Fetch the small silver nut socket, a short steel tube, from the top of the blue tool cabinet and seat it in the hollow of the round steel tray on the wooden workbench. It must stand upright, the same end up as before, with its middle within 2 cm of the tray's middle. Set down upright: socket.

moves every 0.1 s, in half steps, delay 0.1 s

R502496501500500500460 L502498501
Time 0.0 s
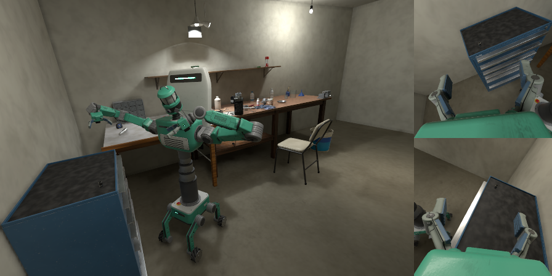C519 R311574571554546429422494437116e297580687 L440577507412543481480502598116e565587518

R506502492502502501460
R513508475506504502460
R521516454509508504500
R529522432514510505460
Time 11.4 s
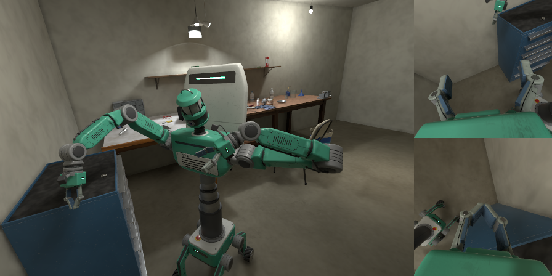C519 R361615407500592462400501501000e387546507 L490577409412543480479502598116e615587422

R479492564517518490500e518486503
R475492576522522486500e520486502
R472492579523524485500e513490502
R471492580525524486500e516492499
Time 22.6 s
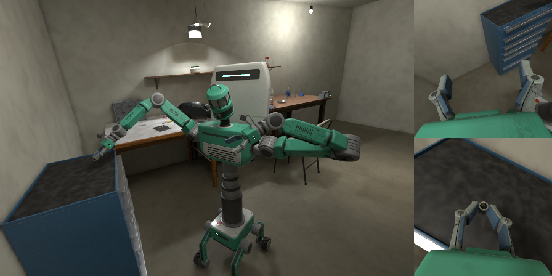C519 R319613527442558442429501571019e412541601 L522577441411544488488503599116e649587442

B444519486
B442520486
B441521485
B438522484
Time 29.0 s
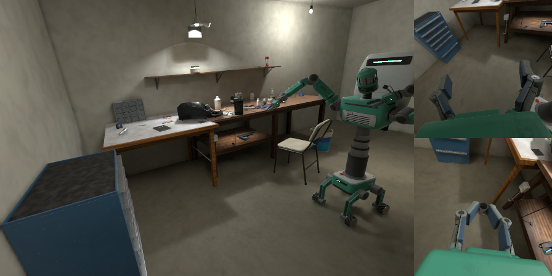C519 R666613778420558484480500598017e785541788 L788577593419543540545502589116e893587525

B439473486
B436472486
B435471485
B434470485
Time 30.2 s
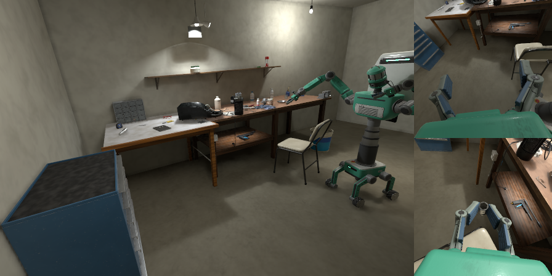C519 R753613861418558494493501600017e872542855 L850577662425543550556503582116e945587580

B442474487
B445475488
B448476488
B451478489
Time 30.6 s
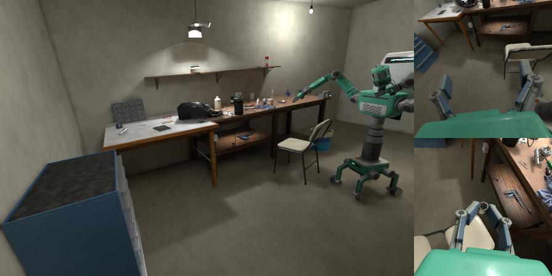C519 R782613884418558498497500600017e900542874 L870577681427543553560503580116e962587595

B455480490
B459482491
B464484492
B468486493
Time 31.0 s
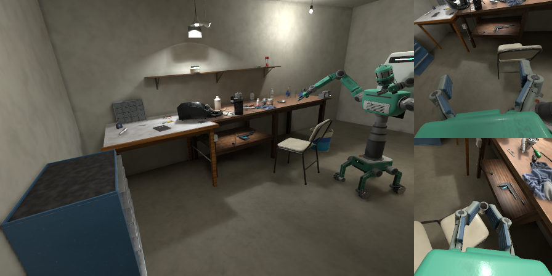C519 R805613901418558500501501600017e923541887 L887577696429543555562503578116e976587607

B473488494
B478490495
B483492496
B488494497
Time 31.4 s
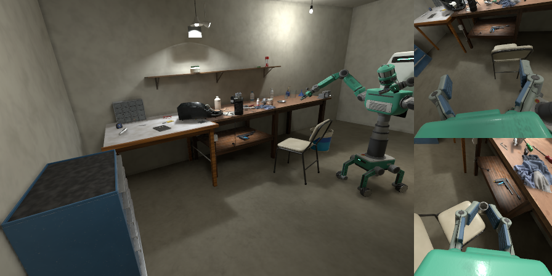C519 R819613911418558502502500600017e937541894 L897577704430543557564503577116e984587613

B493497498
B498498499
B500494500
B501486499
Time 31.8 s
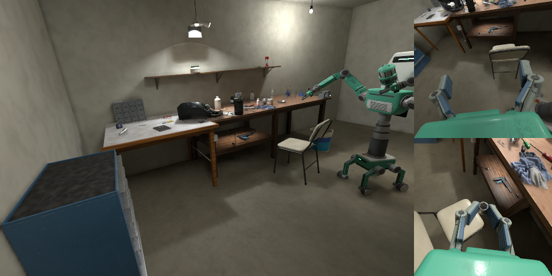C519 R823613914418558502503501600017e941541897 L900577707430543557564503577116e987587615

B501476498
B500468497
B500461497
B500454496
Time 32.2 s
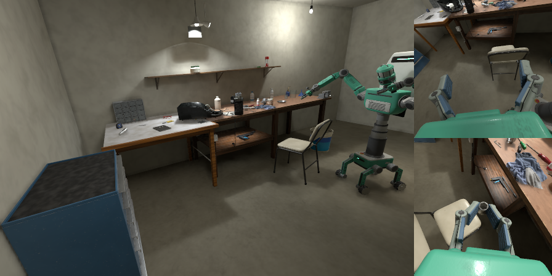C519 R823612922418558503504500600017e940542906 L898577714431543558565502576116e984586625

B500448496
B500443495
B501439494
B501435494
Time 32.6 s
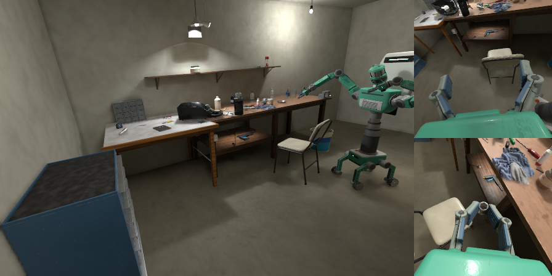C519 R823613948418558504505500600017e940542930 L896577740431543558566503575116e980586647

B500433494
B500431494
B500430493
B500430493
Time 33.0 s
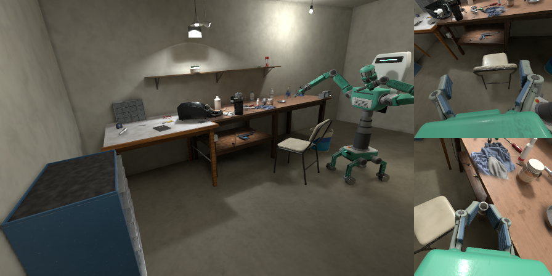C519 R824613981418558506507500600017e941542960 L893577770432543560567502574116e976587677

B500432494
B501435495
B501438494
B500443494
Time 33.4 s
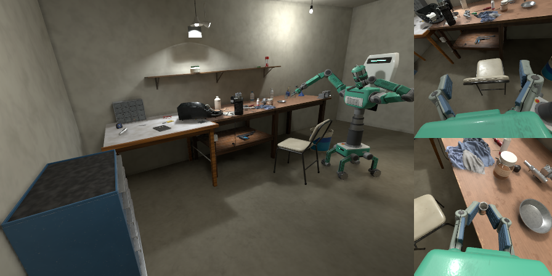C519 R825613999419558507509500600017e942541990 L890577803434543561568502573116e972587707

B500448495
B500455496
B500462497
B500469497
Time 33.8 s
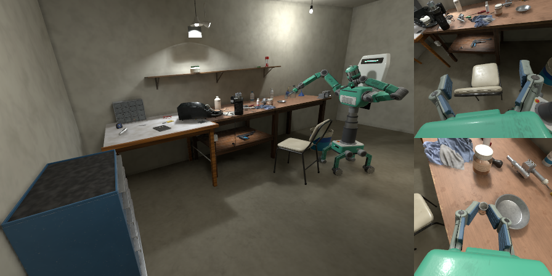C519 R827613999419558508510501599017e943541999 L889577828435544562570503572116e969588730

B500476498
B500485499
B500493499
hold
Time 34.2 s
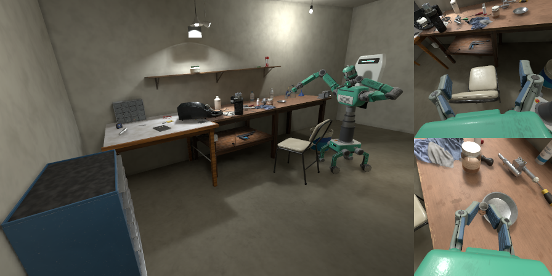C519 R828613999419558508511501599017e944541999 L888577839435544562570503571116e968588741

hold
hold
hold
hold
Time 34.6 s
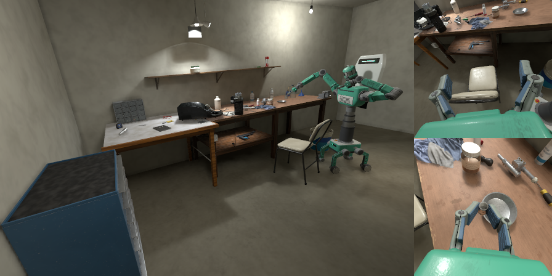C519 R828612999419558509511500599017e944541999 L888577838435543563570502571116e968588741

hold
hold
hold
hold
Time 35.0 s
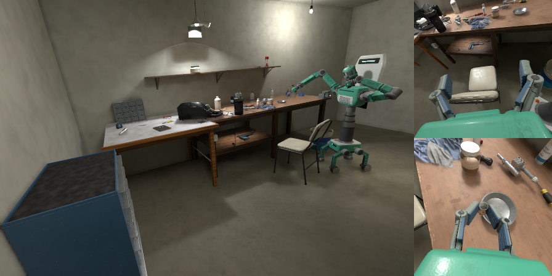C519 R828613999419558509511500599017e944542999 L888577839435543562570503571116e967587742

R492500514
R479506532499502502500
R468520551496504502500
R460532562495506504500
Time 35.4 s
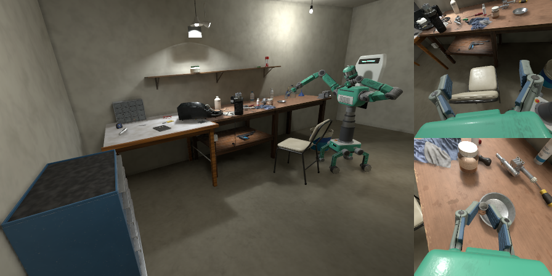C519 R826614999419558509512501599017e941544999 L888577839435543562570502571116e968587741

R457548565495506504500
R460562562496506505500
R469576549496506505500
R480584535496506505500
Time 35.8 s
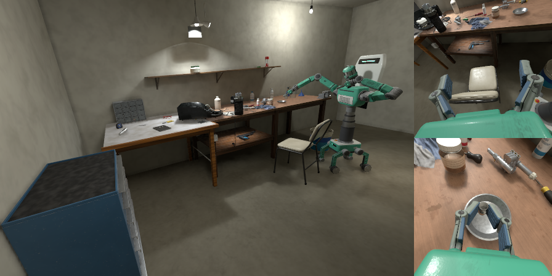C519 R816624999418557510515505599017e931557999 L888577839435543562570502571116e968587741

R490576520
R499562509499502502500
R502540501
R503524500
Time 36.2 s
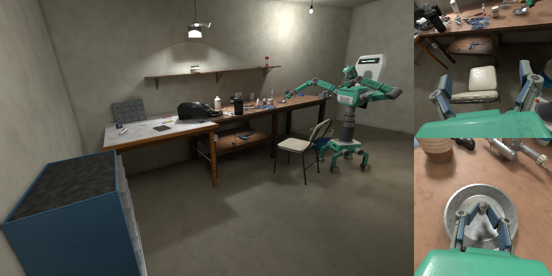C519 R813642999417555511518507598017e928572999 L888577839435543562570502571116e968587741

R502512497
R502508497
R504506498
hold
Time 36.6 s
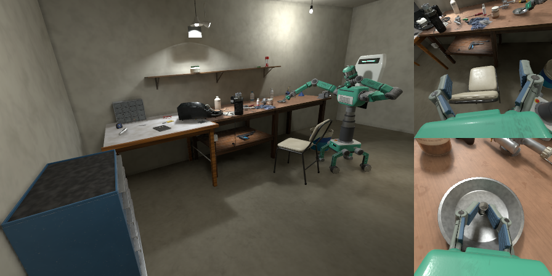C519 R813646999417555511518507598017e928576999 L888577839435543562570503571116e968587741

hold
hold
R502502497
R502500497500500497518
hold
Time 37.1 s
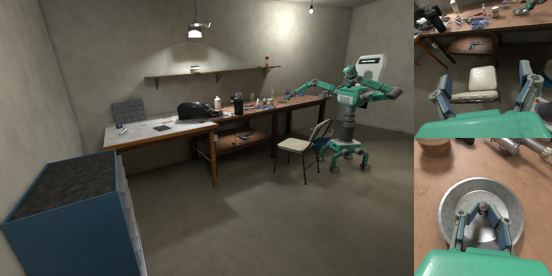C519 R813646999417555512518507598017e928576999 L888577839435543562570502571116e968587741

hold
hold
hold
hold
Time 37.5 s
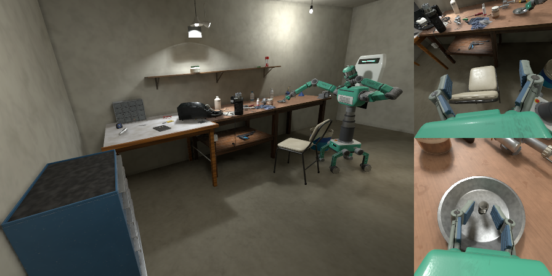C519 R813646999418556511518507598035e927575999 L888577839435543562570502571116e968587741

R504492498
R507480497
R511464498
R521444495
R529432494
